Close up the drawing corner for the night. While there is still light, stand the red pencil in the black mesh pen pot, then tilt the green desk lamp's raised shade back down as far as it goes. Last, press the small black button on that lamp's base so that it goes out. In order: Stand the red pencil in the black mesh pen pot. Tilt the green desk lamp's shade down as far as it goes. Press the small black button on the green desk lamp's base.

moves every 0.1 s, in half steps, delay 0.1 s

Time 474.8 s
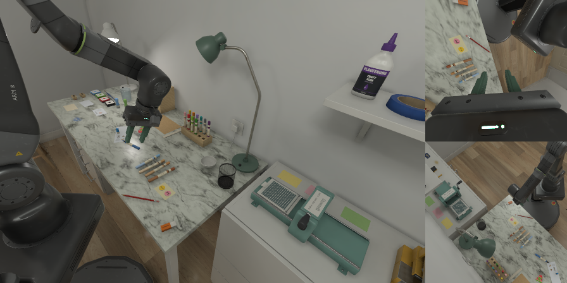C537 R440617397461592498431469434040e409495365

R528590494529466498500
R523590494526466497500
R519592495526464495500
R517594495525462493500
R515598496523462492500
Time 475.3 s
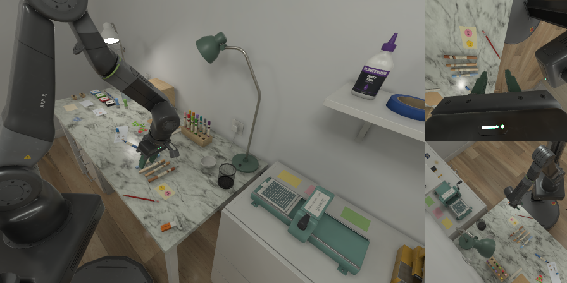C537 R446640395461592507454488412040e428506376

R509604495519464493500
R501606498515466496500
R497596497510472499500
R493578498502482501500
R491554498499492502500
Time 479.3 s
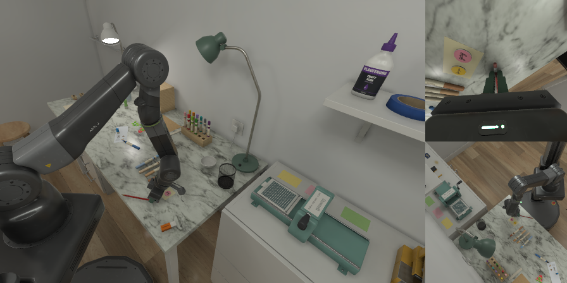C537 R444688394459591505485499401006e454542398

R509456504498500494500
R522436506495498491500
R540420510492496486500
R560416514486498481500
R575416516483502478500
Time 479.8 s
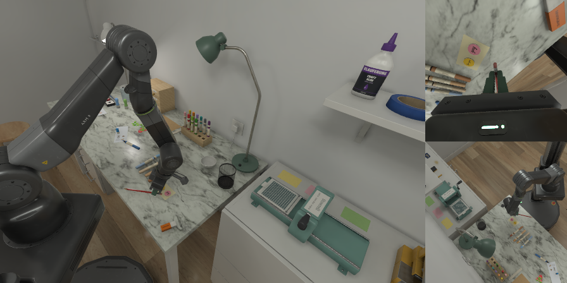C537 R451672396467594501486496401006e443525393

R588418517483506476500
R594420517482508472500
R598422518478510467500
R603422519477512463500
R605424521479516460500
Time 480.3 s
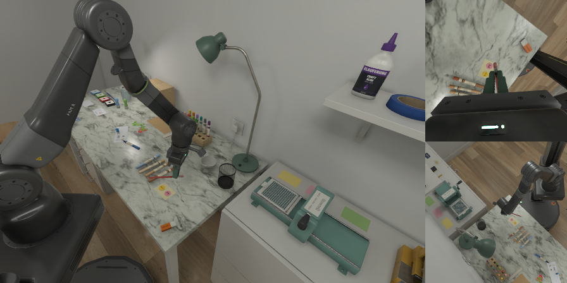C537 R477650401492598484477483404006e434515388

R605428521480518458500
R604432523482518457500
R602438524481520455500
R598448525483520455500
R592456524486520456500
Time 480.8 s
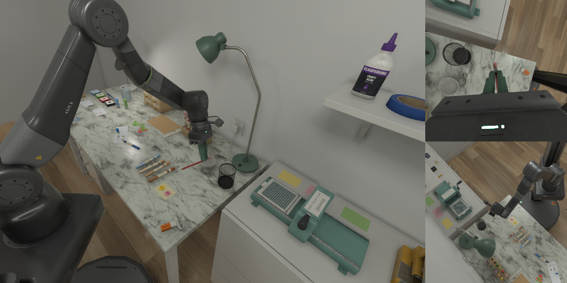C537 R508630408528589464450481415006e435518391

R578468520489516461500
R561480516493512469500
R538488510497508480500
R518494503497504490500
R504498499
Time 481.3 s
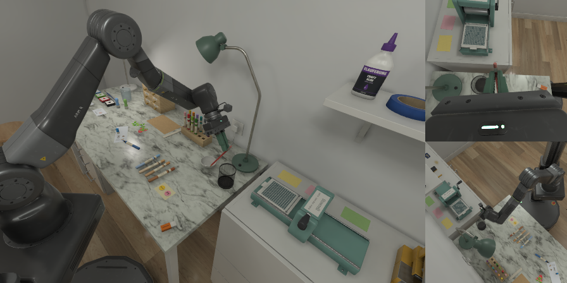C537 R523625412544577454438489422006e439524396

hold
hold
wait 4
R499498496
hold
hold
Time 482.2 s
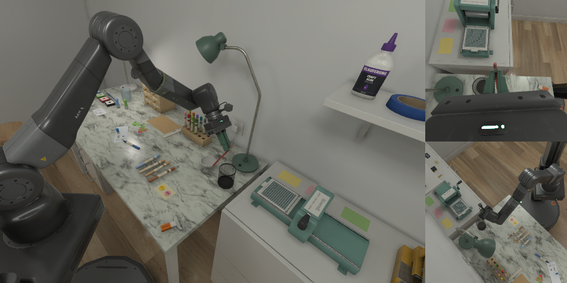C537 R523625412544577454438489422006e439524396

hold
R513496503500504494500
R533494507501506487500
R554502514501508481500
R563516518500510479500
R548542518500508484500
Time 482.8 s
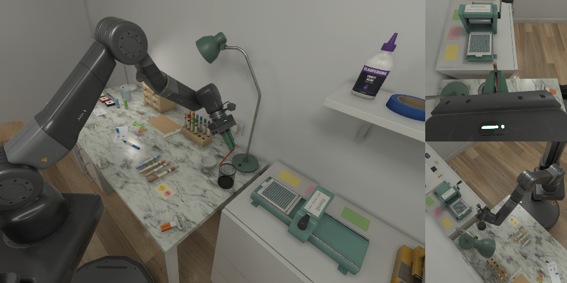C537 R532626415549573452433496426006e444532399

R523562516501504489500
R500574515
R485576513
R482572511500500500500
R484562511
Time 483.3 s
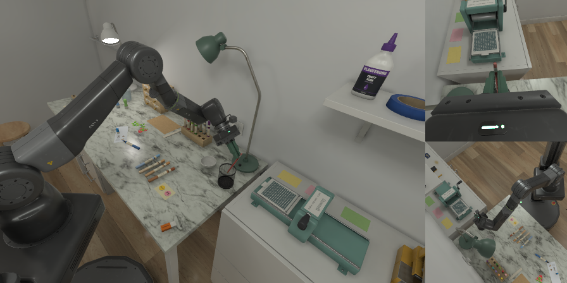C537 R535644420552570451431500428006e449546406

R488550510
R490538507
R493524504
R496510501500500500529
R498504499
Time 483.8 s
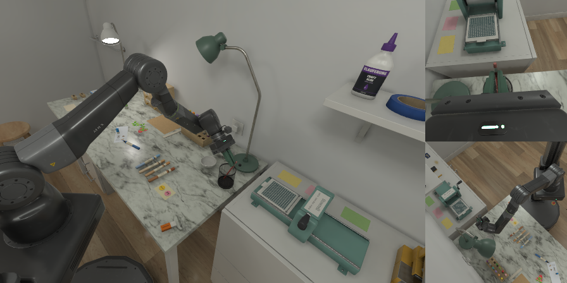C537 R533655422552570450431500428006e450552409

hold
hold
hold
hold
hold
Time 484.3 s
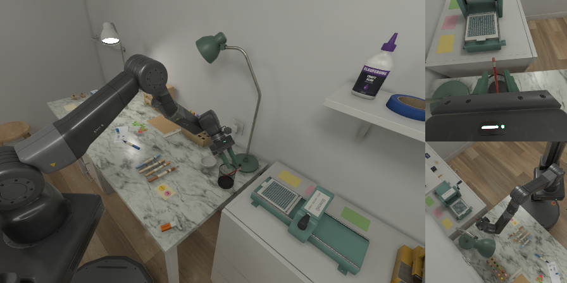C537 R533656422552570450431500428035e450553410

hold
R498492499
R494486502
R489468505
R486444510502500499500
R479414514502496499500
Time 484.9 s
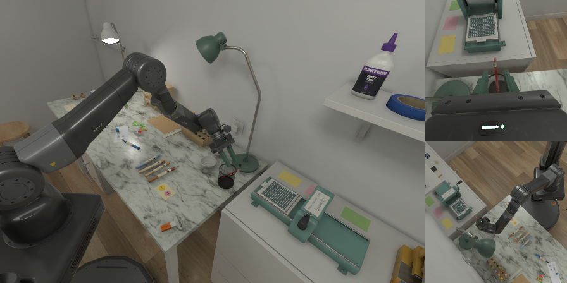C537 R532651423552570450431500428035e448548409

R474394518502494499500
R467378522502490499500
R459372526502484499465
R450372530502480499500
R445376534500480500500
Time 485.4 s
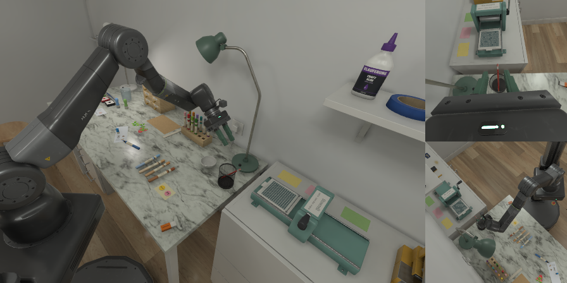C537 R522617430558570459440502420020e433525402

R440378539500478500500
R437382542502476499500
R434384545501474498500
R432386548501472498500
R430388553501472498500
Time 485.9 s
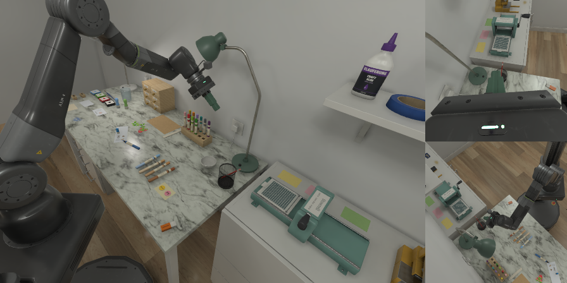C537 R507588442566570472458503409000e414508392

R430390555503472497500
R429392559503472497500
R430392563503470497500
R432394569505468496500
R432396571505470496500
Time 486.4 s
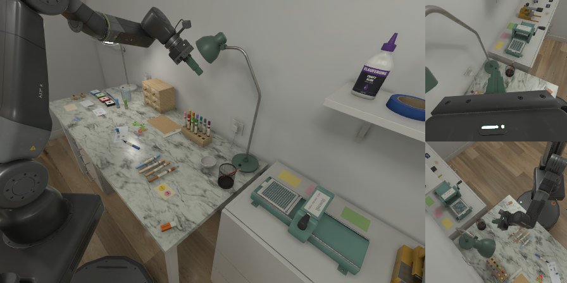C537 R488559458573569494485507401000e401500384

R435400578505470495500
R441406587503470495500
R456420597502470493500
R476434606504474493500
R503462607504482493500
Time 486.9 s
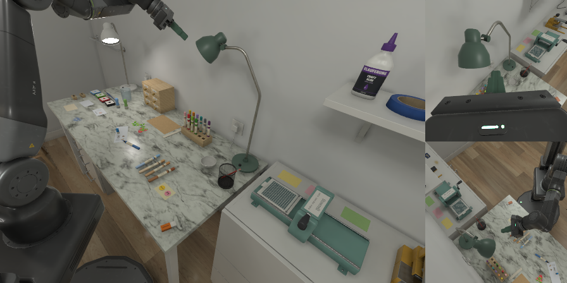C537 R473535483574565516513510401000e396503391

R530490600503488495500
R544510577503496495500
R547518549505500496500
R532514524
R515506508504502499500
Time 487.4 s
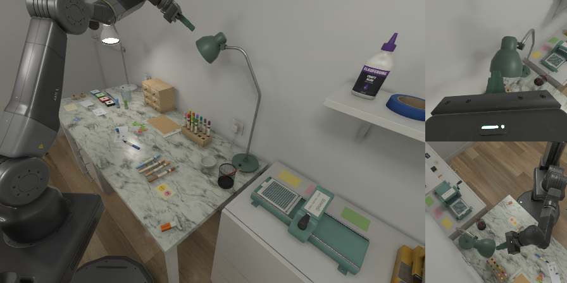C537 R483535505575562523520512403000e403517409

hold
hold
hold
R503504495
R509512495499500498500
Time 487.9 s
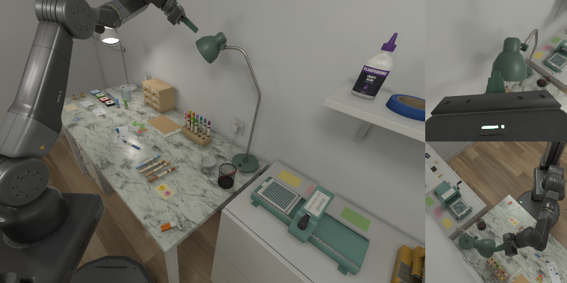C537 R483536505576561523519513403000e403518409

R515520494
R516528491499500498500
R512534492497498497500
R507538496496498493500
R501544498495500489500
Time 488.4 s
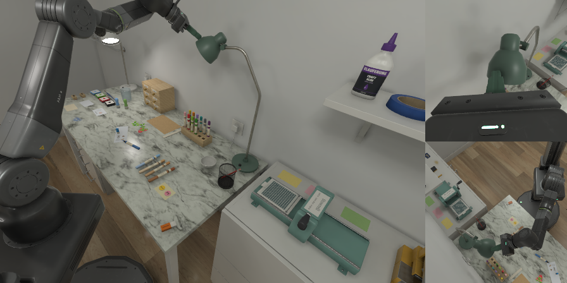C537 R487544504578559522521510403000e404517408

R505550495492500486500
R509554493492500486500
R512554490491502484500
R515554487489502484500
R517552487489500484500
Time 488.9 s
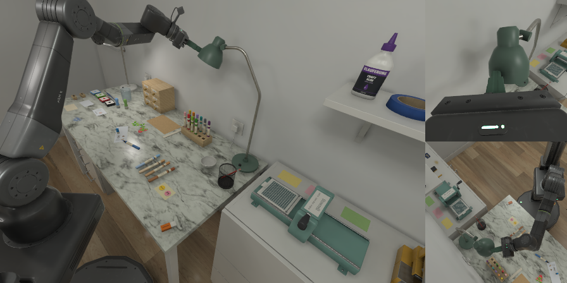C537 R490559502586548517520498402000e405518409

R520546484492500486500
R522544483492500486500
R524536483492500488500
R523530485493500490500
R519522486495500491500
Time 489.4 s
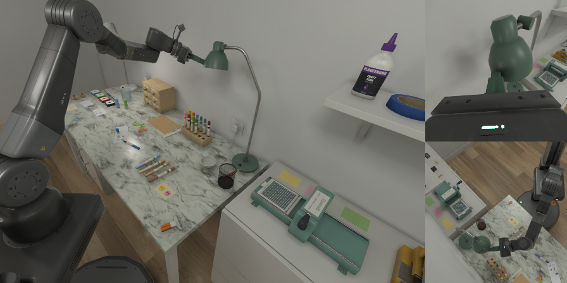C537 R496569499591539514520489403000e409520410

R515518487496500493500
R510510491
R508506492499500498500
hold
R507506494
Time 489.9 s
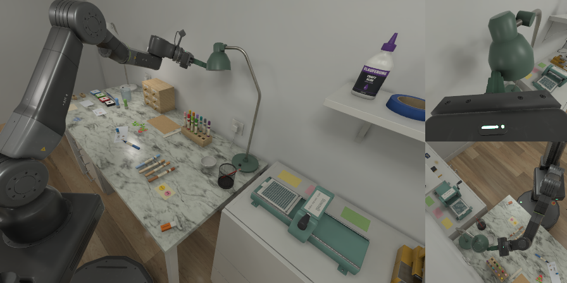C537 R497571498593535515520486403000e410521410

R505506495499502502500
hold
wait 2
R503506495
R495506495
R483510492
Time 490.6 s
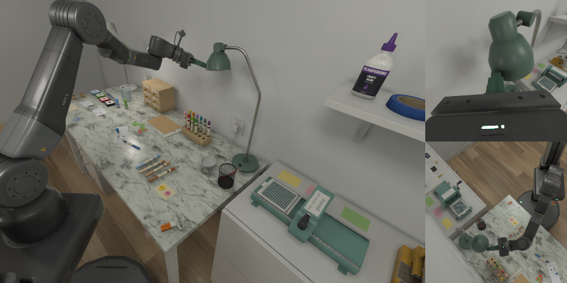C537 R497572498593535514520486403000e410521410

R466520476500502508500
R449530458502504514500
R453554436510508520500
R468580424520514528500
R495590422529522531500
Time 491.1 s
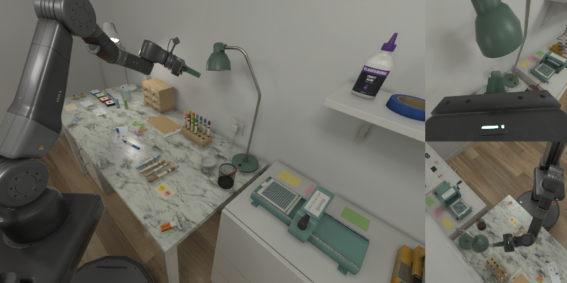C537 R488584485587547512516496401000e406514404

R516588431536530532500
R531584441539534529500
R539580448540536526500
R547578454540538524500
R551576459537540523500
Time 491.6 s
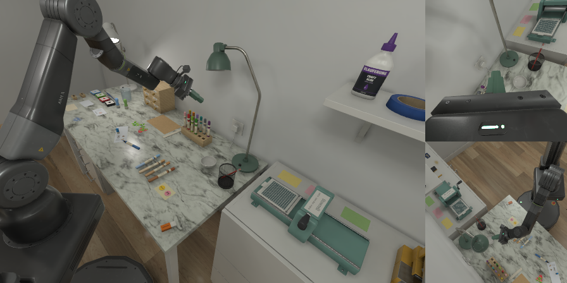C537 R496607470575565507481532407000e414516403

R556574464537542521500
R559576467538542518500
R562580470538542516500
R567582471537542515500
R570586474537542515500
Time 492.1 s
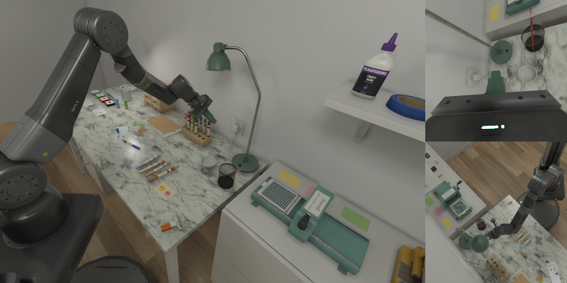C537 R514629462565576504442553438000e429527406

R572592476537544513500
R573598480534542511500
R574600484532538510500
R572600488527530507500
R564596493519524503500
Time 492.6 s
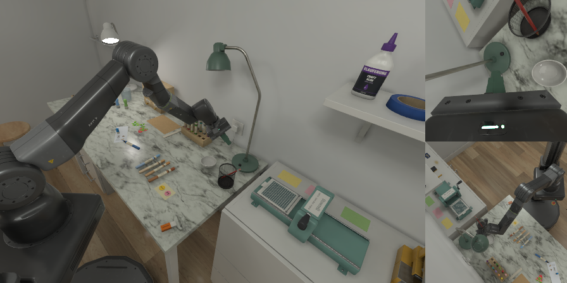C537 R534657457559581505421558482000e447549410

R551582496513516501500
R537564498506508500500
R520538499
R508516498501500498500
R502502499
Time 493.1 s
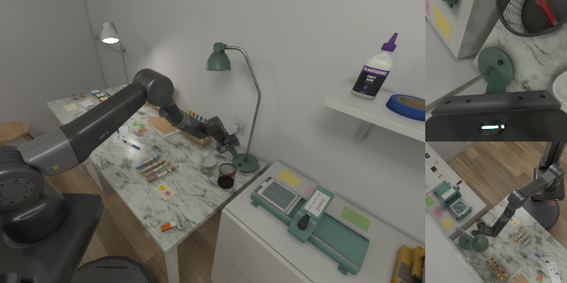C537 R543672457559581506420559492000e454564412

R499500498500500500500
R498498499
hold
hold
hold
R505504496
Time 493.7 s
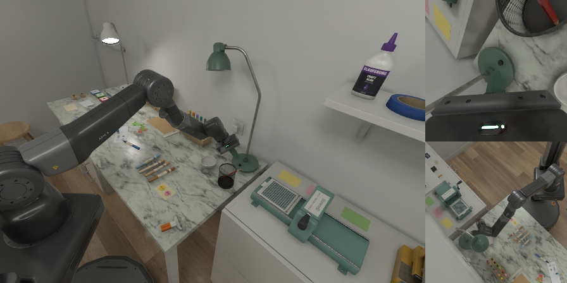C537 R544672457559581506420559492000e454565412

R512510492
R520522488
R522526488
R518528491
R510524493
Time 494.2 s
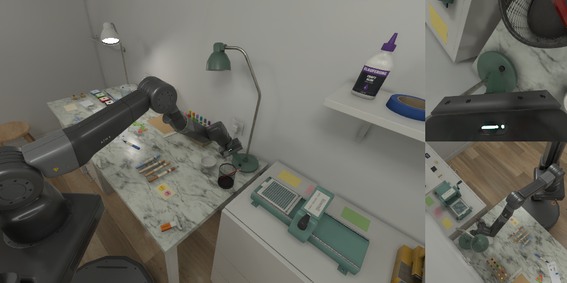C537 R549679455559581505419559492000e458572411

R503520495
R499514498
R498510499
R498506499
R498504499
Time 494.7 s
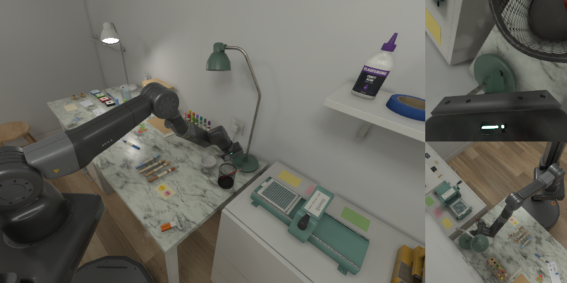C537 R549682455559581506420559492000e459575411

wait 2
R498500499
R498494499
R493478498
R487460497500500500540
R474432497502500499540
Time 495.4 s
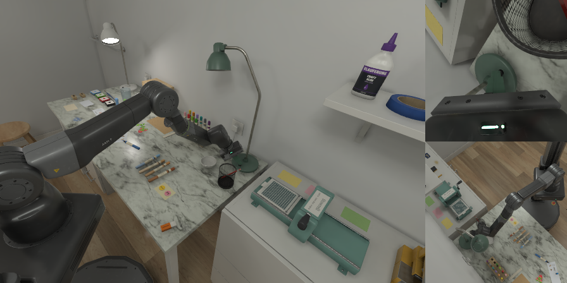C537 R548678455559581505420559492000e458571411

R459414495502502499540
R450404493500500500540
R448408492498500501540
R452422493500500500540
R461440494500500500532
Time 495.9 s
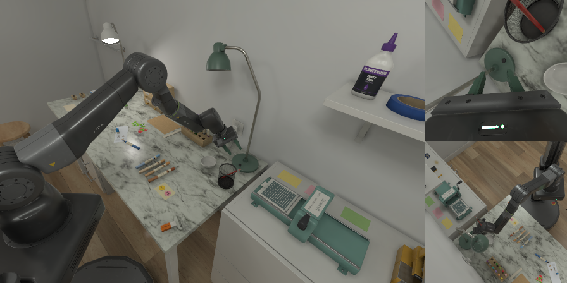C537 R536655453559581506420559492069e448547408

R476462496
R489480497
R495494497
R498496499
hold
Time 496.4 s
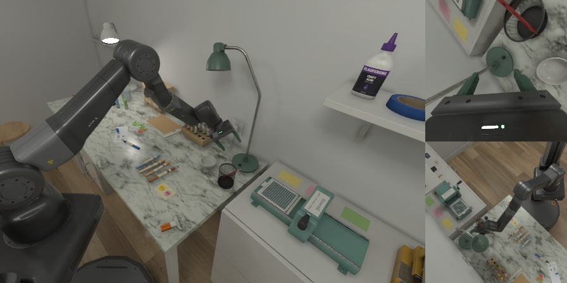C537 R533650453559581506420559492080e446542407

hold
hold
hold
hold
hold
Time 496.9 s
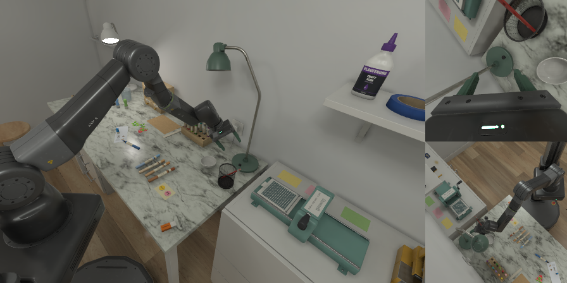C537 R533650453559581506420559492080e446542407

hold
hold
hold
hold
hold
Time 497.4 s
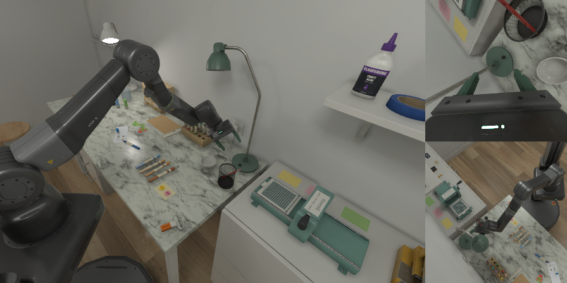C537 R533650453559581506420559492080e446542407

done
